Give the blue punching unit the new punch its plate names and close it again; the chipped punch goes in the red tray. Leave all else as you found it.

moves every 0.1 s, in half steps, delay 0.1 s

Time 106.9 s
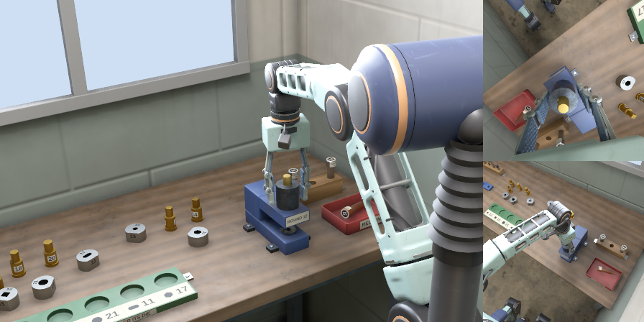C525 R520683584500600500407500462063e546600502

R500502500500388500500
R500500500500386500500
R500500500498386500500
R500500500498386500500
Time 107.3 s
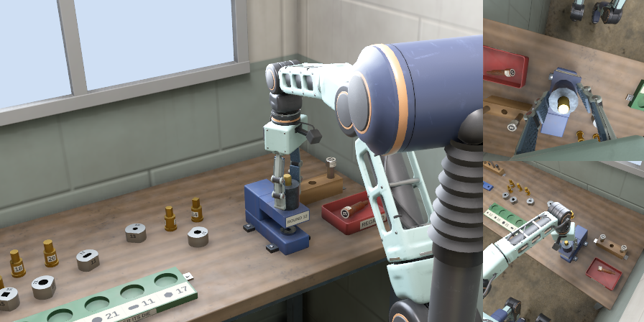C525 R520683584500600500478500403063e550600503

R500500500500386498500
R500500500500388498500
R500500500498388500500
R500500500498388500500
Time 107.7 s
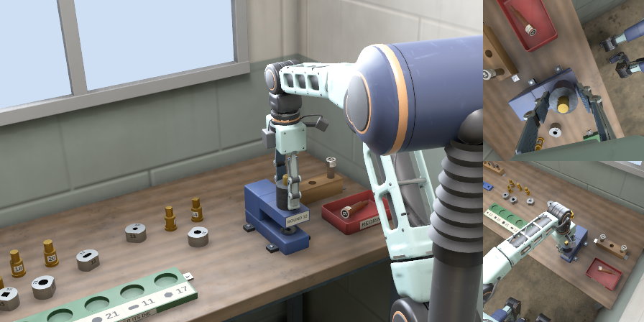C525 R520683584500600500550500413063e554600505

R500500500500388500500
R500500500500386498500
R500500500500388498500
R500500500498388500500
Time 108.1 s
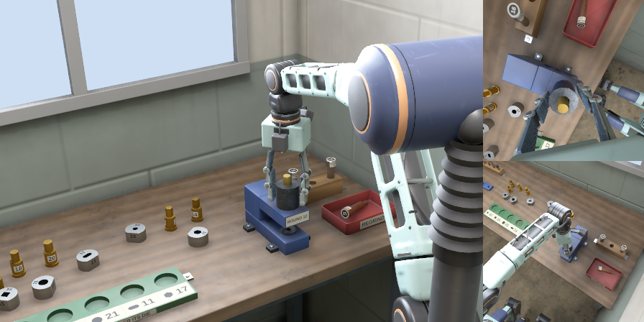C525 R520683584500600501598500481063e559601506

R500500500498394500500
R500500500500424500500
R500500498500460500479
R500500500500484500500
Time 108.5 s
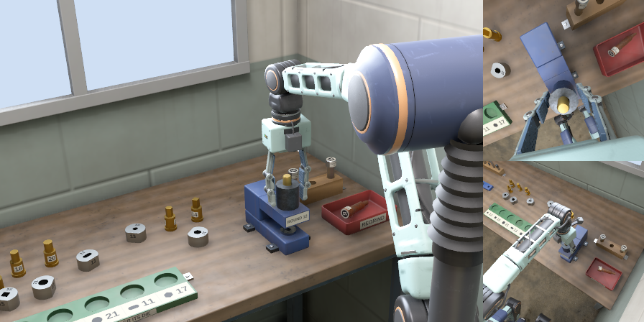C525 R520683584500600500593500537062e562602508

hold
hold
hold
R500500500
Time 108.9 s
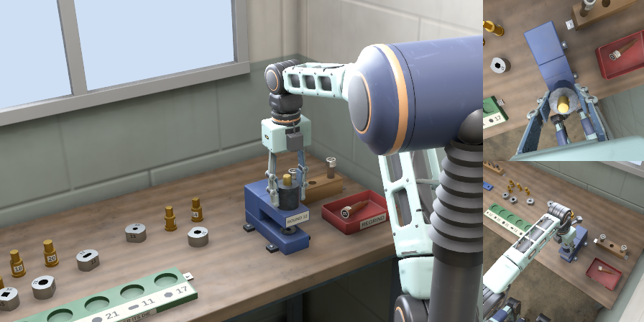C525 R520683584500600500592500539053e562602508

hold
hold
R500500500500548500500
R500500500500598500500
R500500500502616500500
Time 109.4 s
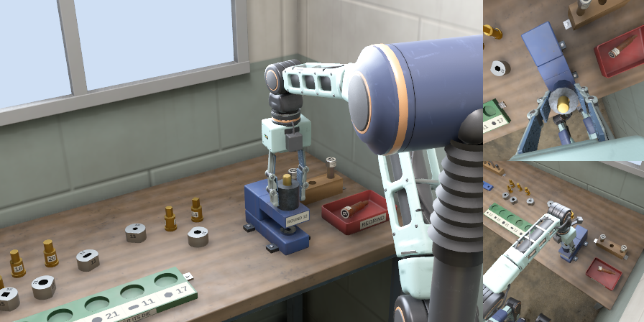C525 R520683584500600500600500504053e560602507

R500500500502616500500
R500500500502616502500
R500500500502616502500
R500500500502616502500
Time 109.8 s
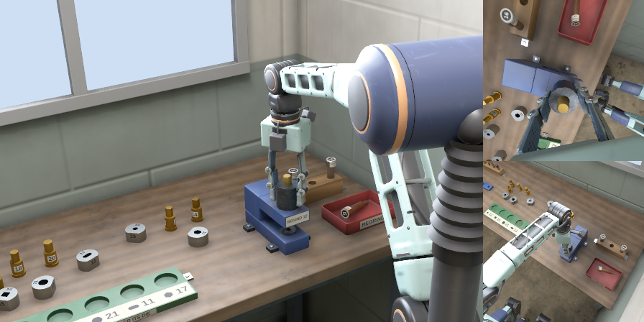C525 R520683584501600500575499434053e555601505

R500500500504618503500
R500500500504616501500
R500500500504618501500
R500500500504616501500
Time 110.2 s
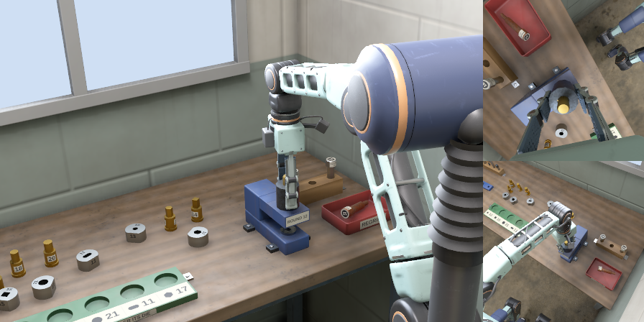C525 R520683584500600499497499400053e551600504

R500500500504616501500
R500500500504616499500
R500500500502616498500
R500500500502616498500
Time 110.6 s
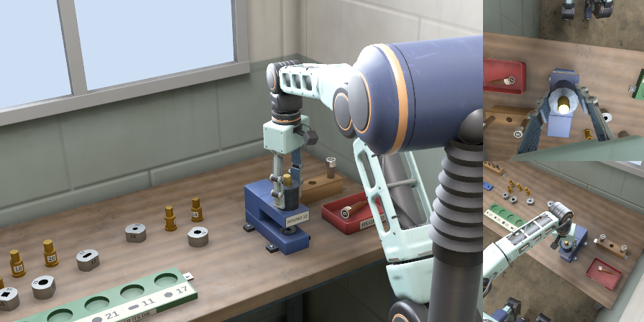C525 R520683584499600499421499438053e547600502

R500500500502618498500
R500500500502616498500
R500500500502616498500
R500500500502618498500
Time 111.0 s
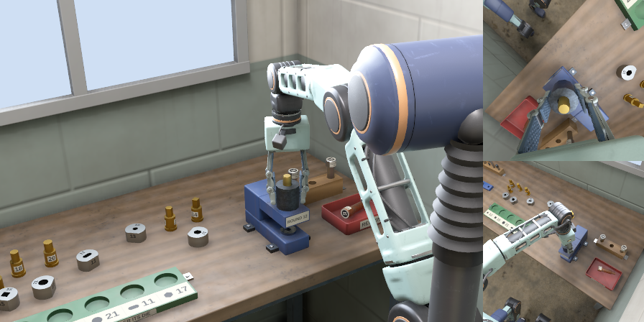C525 R520683584499600500402499521053e542600501

R500500500502616498500
R500498500502616500500
R500498500502616500500
R500498500502614500500
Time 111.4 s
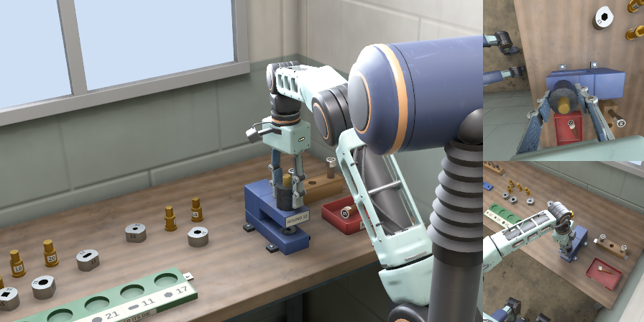C525 R520683584500600500454500589053e537601499

R500498500502612500500
R500498500502592500500
R500498500502572500500
R500498500504562501500
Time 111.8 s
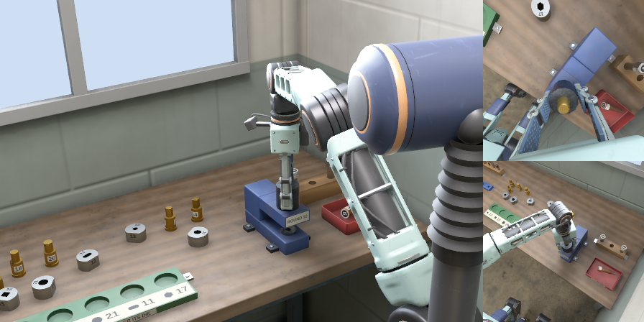C525 R520683584500600499527501596053e534603499

R500498500504560501500
R500498500502560498500
R500498500502560498500
R500498500502562498500
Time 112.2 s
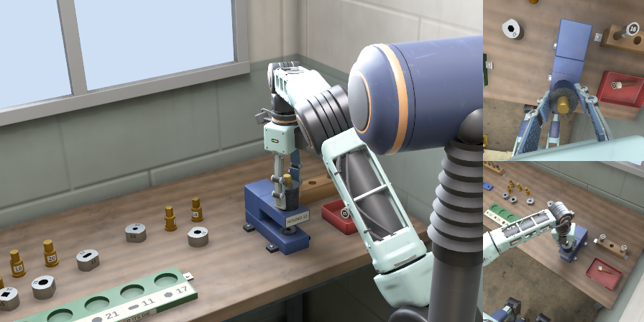C525 R520683584500600499567501575053e531604498

R500498500502558498500
R500498500502538498500
hold
hold
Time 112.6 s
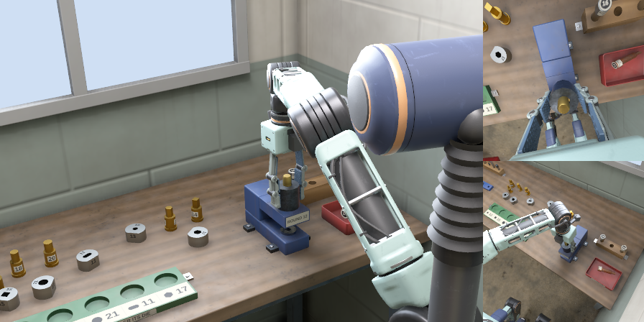C525 R520683584500600500586500551053e530604497

R500500500500498500500
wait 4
R500500500500500500523
hold
hold
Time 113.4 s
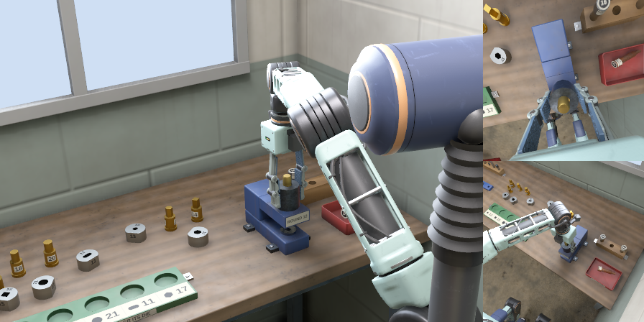C525 R520683584500600500586500551057e530604498

R500500500500498500500
hold
hold
R500490500500498500500
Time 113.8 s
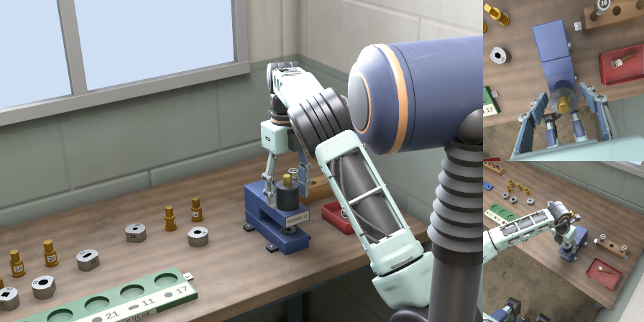C525 R520683584500600500586500552076e530604498

R500474500500492500500
R500448498500484500500
R500422498500476500500
R501416496506474501500
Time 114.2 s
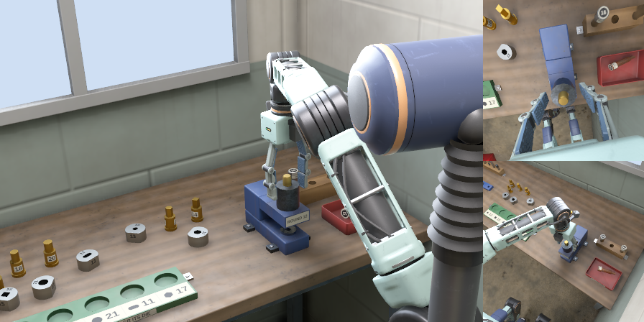C525 R520670584500600501578499563076e532602497

R503430495515480505500
R504444489525484507500
R505452487531486509500
R503458486533486509500
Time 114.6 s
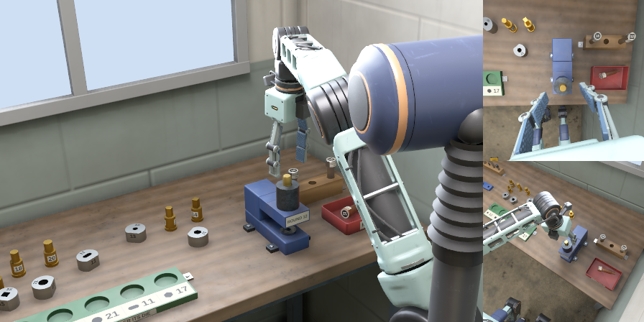C525 R521659582494598517570492571076e538591483

R505460487533488509500
R507460487531488507500
R507462487531490507500
R502470490525492505500
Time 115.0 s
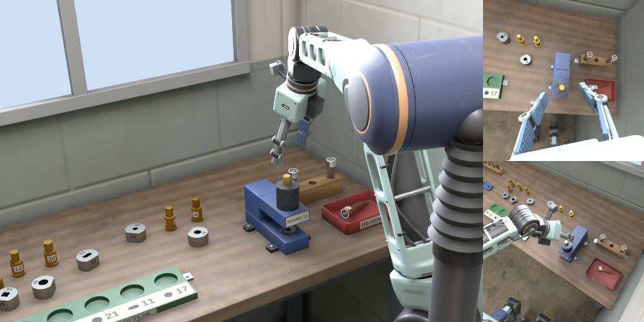C525 R522651579486591540565478573076e551582466

R502478492518494504500
R501488496510496502500
hold
hold
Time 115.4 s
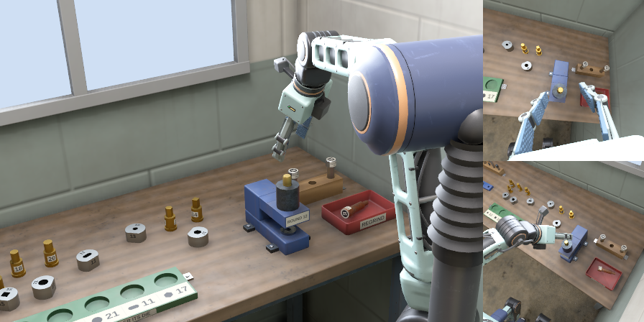C525 R522648578483586547563473573076e557580461

hold
hold
R500500500
hold
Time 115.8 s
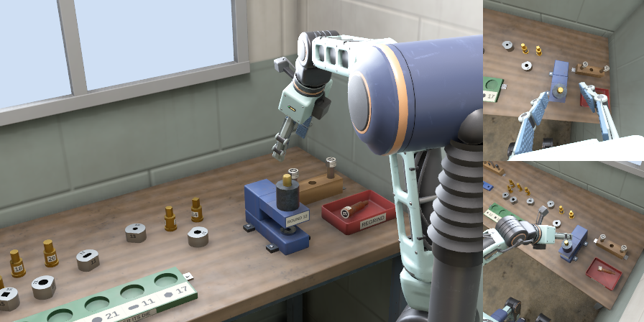C525 R522648578483586547563473573076e557580461

hold
hold
hold
hold
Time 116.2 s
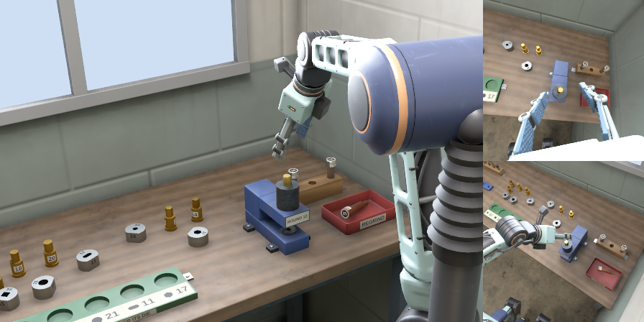C525 R522648578483587547563473573076e557580461

hold
hold
hold
hold
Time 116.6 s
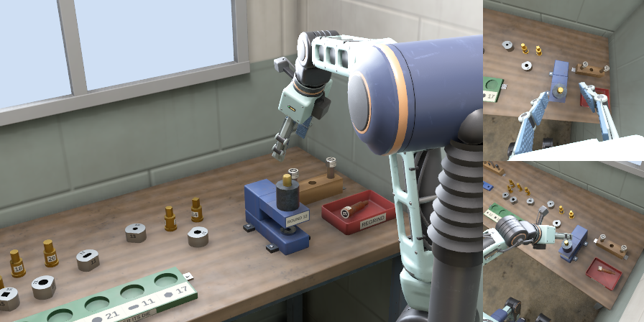C525 R522648578483587547563473573076e557580461

done
